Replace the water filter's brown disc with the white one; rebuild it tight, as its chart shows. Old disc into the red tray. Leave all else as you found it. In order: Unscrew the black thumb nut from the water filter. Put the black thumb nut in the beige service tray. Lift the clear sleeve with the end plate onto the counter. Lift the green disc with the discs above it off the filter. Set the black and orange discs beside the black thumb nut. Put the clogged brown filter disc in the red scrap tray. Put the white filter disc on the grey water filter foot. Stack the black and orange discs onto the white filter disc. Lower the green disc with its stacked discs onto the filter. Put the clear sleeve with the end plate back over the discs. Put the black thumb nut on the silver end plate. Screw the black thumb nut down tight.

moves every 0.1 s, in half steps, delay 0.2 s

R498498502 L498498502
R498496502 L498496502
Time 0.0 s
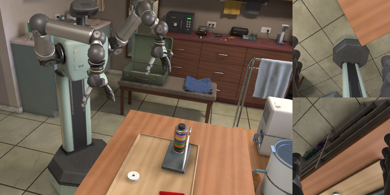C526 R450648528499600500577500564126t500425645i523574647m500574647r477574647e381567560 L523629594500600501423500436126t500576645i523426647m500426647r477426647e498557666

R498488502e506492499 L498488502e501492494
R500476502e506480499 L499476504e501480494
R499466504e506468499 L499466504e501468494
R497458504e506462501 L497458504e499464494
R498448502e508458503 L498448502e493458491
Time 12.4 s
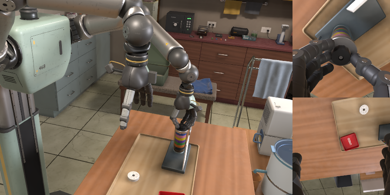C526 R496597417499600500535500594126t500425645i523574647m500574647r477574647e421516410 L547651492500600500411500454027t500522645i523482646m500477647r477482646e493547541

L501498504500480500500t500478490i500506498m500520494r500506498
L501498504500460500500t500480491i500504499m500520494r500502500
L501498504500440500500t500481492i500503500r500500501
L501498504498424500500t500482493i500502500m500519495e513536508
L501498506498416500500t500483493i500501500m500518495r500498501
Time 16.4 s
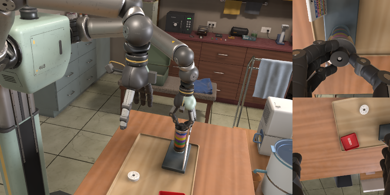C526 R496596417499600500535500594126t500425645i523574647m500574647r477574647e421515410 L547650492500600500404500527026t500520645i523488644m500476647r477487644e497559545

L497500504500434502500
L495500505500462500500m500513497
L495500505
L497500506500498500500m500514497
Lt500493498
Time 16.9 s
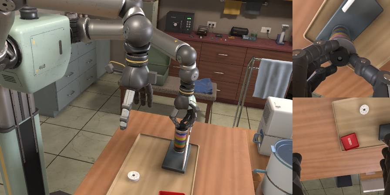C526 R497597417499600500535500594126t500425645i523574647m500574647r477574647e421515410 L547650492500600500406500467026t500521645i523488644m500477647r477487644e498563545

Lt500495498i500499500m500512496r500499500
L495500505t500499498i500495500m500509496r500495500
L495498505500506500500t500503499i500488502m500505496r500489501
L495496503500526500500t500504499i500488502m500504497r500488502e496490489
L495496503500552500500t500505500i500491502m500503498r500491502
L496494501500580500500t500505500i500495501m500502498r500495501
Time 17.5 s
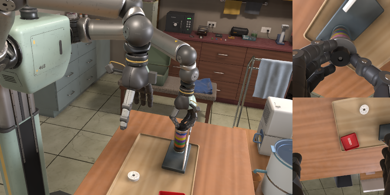C526 R497597417499600500535500594126t500425645i523574647m500574647r477574647e421515410 L547651492500600500405500469028t500523644i523480645m500477646r477480645e498562545

L496496501500598500500t500504501i500497501m500502499
L494496499498608500500m500501499r500498500
L494498499498608500500m500501500e494478489
L496498499500606498500m500501500
L496496499500608498500m500501500
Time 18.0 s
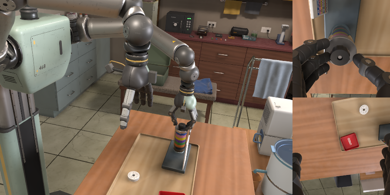C526 R497596418499600500535500594126t500425645i523574647m500574647r477574647e421515410 L547650492500600500409500541035t500528644i523473646m500476645r477473646e497559545

L496498501500608500500m500500501
L497498504500606500500m500498501e498502489
L497498504500608500500m500497501e501512494
L499500504500608500500e501512494
L500500502500608500500
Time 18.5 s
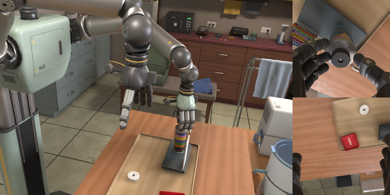C526 R496597417499600500535500594126t500425645i523574647m500574647r477574647e421516410 L547650492500600500487500599036t500529645i523473646m500475646r477473646e496553543

L498498502500608498500e498500489
L496496501500610498500e501508494
L495500503500606500500e501512492
L497500504500608500500e500508490
L498498502500608500500e499508492
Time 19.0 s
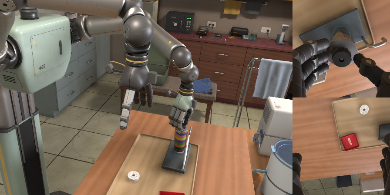C526 R496596417499600500535500594126t500425645i523574647m500574647r477574647e421515410 L547650492500600500584500555038t500529645i523473646m500473647r477473646e496554543

L498496502500608500500
L498498502500606500500e498504489
L496498501500608498500e501512494
L495500503500606500500e501512494
L498498502500606500500e499506494
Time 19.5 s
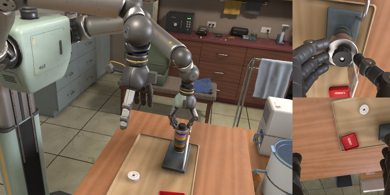C526 R497597417499600500535500594126t500425645i523574647m500574647r477574647e421515410 L547650492500600500594500467038t500529645i523473646m500473647r477472646e496553543

L498498502500608500500
L498498502500610500500e497502491
L496498501500608500500e501512494
L496500501500606500500e501512496
L498498502500608498500
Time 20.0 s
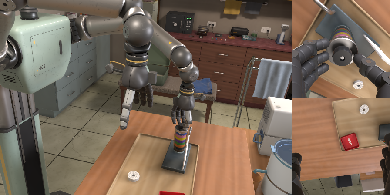C526 R497597417499600500535500594126t500425645i523574647m500574647r477574647e421515410 L547650492500600500521500402038t500529645i523473646m500473647r477472646e496553543

L498498502500608498500
L498498502500604500500
L498498502500590500500
L498498502500570500500
L498498502500538500500
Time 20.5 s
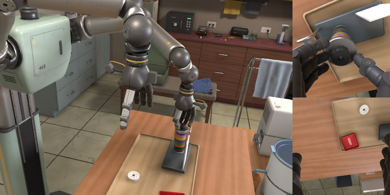C526 R496597417499600500535500594126t500425645i523574647m500574647r477574647e421516410 L547650492500600500423500437038t500529645i523473646m500473647r477472646e494549542

hold
hold
L499498504t500499500i500501500m500502500r500501500
L499500504t500495500i500505500m500505500r500505500
hold
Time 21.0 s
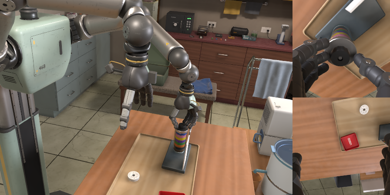C526 R497597417499600500535500594126t500425645i523574647m500574647r477574647e421516410 L547650492500600500410500457038t500529645i523473646m500473647r477473646e494548541

L497500504498496500500t500495500i500505500m500505500r500504500
L498498502498476500500t500495500i500504500m500504500r500504500
L498498502500452500500t500494498i500503499m500503499
L497498504500424500500t500484494i500508498m500509497r500508498
L497500504500404500500t500474489i500512496m500514495r500512496
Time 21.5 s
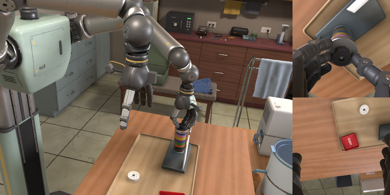C526 R497597417499600500535500594126t500425645i523574647m500574647r477574647e421516410 L547651492500600500413500450028t500524645i523479646m500478647r477478646e494549542

L499498504500396500500t500478490i500509496r500509496
L499498506500396500500t500480492i500506498m500516495r500506498
L498498510500392500500t500485495i500500501m500514497r500500501
L498498510500394502500t500488496m500512497r500498502
L498498510500394502500t500490497i500497502m500511498r500496502
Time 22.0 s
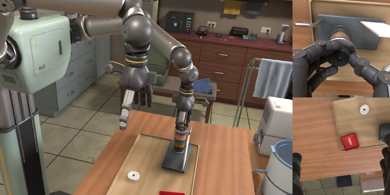C526 R496597417499600500535500594126t500425645i523574647m500574647r477574647e421516410 L547651491500600500491500400025t500519644i523490643m500477647r477490643e497556544

L496498510500394500500t500493498i500496501m500509498r500496501e503518496
L496500510502396500500t500495498i500495501m500507498r500495501e499510492
L496500510502392500500t500496498i500495501m500506498r500496501e498504489
L497500508500394500500t500496499m500505499r500496501e499506492
L497500508500396500500t500493499i500499501m500505499r500499501e499506494
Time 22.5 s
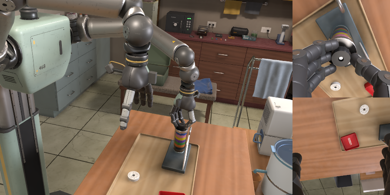C526 R497597417499600500535500594126t500425645i523574647m500574647r477574647e421515410 L548650492500600500573500431026t500522645i523486645m500478647r477485645e497559544

L497500508500392500500t500489497i500502500m500507498r500502500e499504494
L497500508500394500500t500487496i500503499m500509498r500503499e498502488
L495500507500396502500t500489496i500502499m500508498e499508492
L493500507500396502500t500492498m500508498r500501500e499508492
L493500507500392500500t500494498i500499500m500507498r500499500e499504492
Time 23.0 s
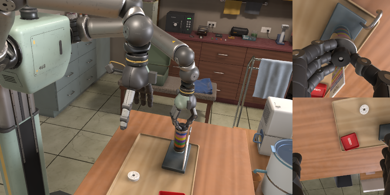C526 R497597417499600500535500594126t500425645i523574647m500574647r477574647e421515410 L548650492500600500597500525026t500522645i523485645m500478647r477484646e497559545

L493500505502394500500t500496499i500498501r500498501e498504489
L493500505500394502500t500497499m500507498e498506488
L493500505500396502500i500498501e498502489
L493500503500396500500r500499500
L493500503502394500500t500498499m500507498r500499500e499512492
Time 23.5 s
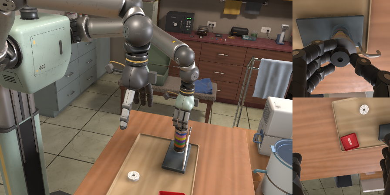C526 R497597417499600500535500594126t500425645i523574647m500574647r477574647e421516410 L548650492500600500523500597026t500521645i523484646m500477647r477483646e497559545

L495500503500392500500e498504488
L495500503500394500500t500497499e498500489
L495500503500396500500t500495499i500501500m500510498r500501500e498504488
L495500503500394500500t500494499e498506486
L497500504500394500500t500494498i500502499r500502499
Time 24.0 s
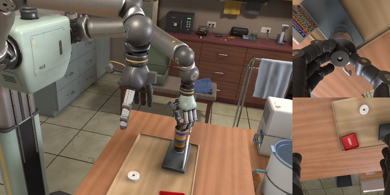C526 R496597417499600500535500594126t500425645i523574647m500574647r477574647e421515410 L547650492500600500438500579027t500521644i523483646m500477647r477482646e497559545

L497500504500396500500m500509498r500501500
L497500504500412502500t500496499i500499500m500507498
L497500504500432500500t500497499r500499500
L497500504500462500500e499506494
L497500506
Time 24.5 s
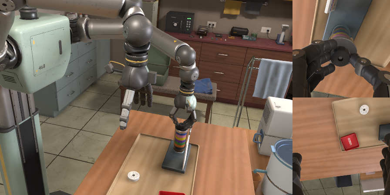C526 R496597417499600500535500594126t500425645i523574647m500574647r477574647e421515410 L547650492500600500400500496026t500521645i523485645m500477647r477484646e498562544

Lt500494499m500508498
Lt500492498i500501500r500501500
Lt500494499m500507499
Lt500498500m500502500r500501500
L497498506500506500500t500501500i500499500m500500499r500499500
L497498504500526500500t500501500i500498500m500499500r500498500
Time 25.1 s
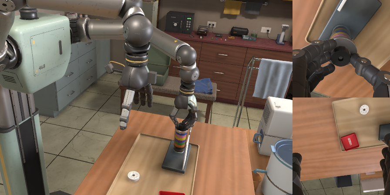C526 R496597417499600500535500594126t500425645i523574647m500574647r477574647e421515410 L547650492500600500402500479027t500522645i523484646m500477647r477484645e498563545

L497498504500550500500t500502500
L498498502500578498500i500498500m500499500r500498500
L498498502498596498500t500503499i500496500m500497500r500496500
L496496501498606500500t500505500i500492501m500495500r500493501e494478487
L496496501500608500500i500492501r500493501
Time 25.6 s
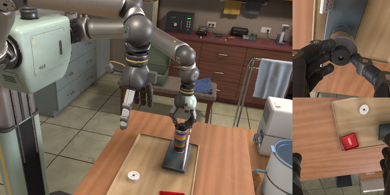C526 R497597417499600500535500594126t500425645i523574647m500574647r477574647e421515410 L548650493500600500403500523030t500524645i523482646m500476647r477481646e498561545

L496496499500606500500t500503500m500498500r500494501
L498498502500604500500
L498498502500606500500i500498500
L498500502500606500500e497500493
L498498502500606498500e501510494
